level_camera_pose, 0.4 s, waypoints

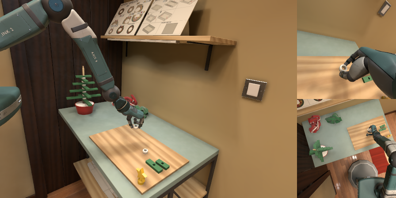R -37 397 762, -1 96 29, 100 0 6, 10, tips 15 30 124, 16 67 126, 7 44 64. Base. Camera 520, 2 30 95, 100 -8 0
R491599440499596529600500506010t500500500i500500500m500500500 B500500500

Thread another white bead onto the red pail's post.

R474587458494596529598500521000t501510497i501489497m500501498
